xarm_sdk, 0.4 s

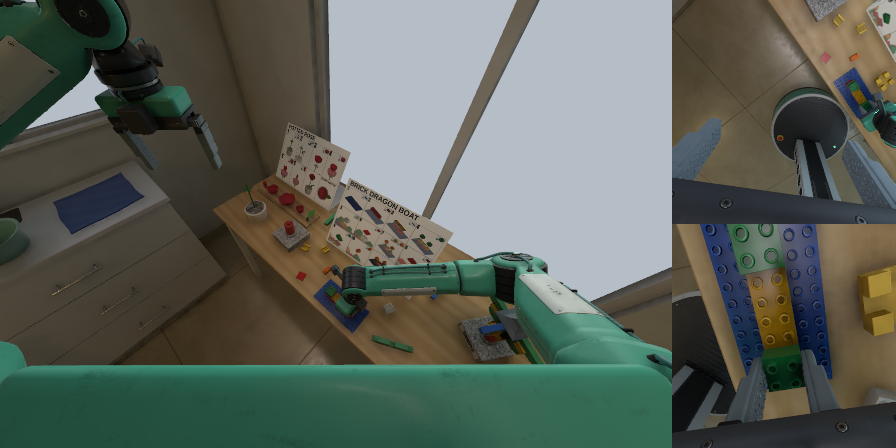R 400 -53 51, 1 -1 -100, 73 -68 1, 31. L 491 287 578, 0 0 -100, 0 -100 0, 110. Base. Camera 132 1 826, 64 0 -77, 0 -100 0
right.set_servo_cartesian([399.7, -52.5, 50.7, 179.4, 0.1, 47.2])
right.set_gripper_position(238)
left.set_servo_cartesian([490.5, 286.5, 577.6, 179.9, 0.1, 0.0])
left.set_gripper_position(850)
base.move(0.0, 0.0, 0.0)

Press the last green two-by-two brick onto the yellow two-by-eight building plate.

right.set_servo_cartesian([399.2, -53.0, 41.4, 179.4, 0.1, 47.2])
right.set_gripper_position(0)
left.set_servo_cartesian([490.5, 286.3, 577.6, 180.0, 0.1, 0.0])
base.move(0.1, 0.1, 0.0)
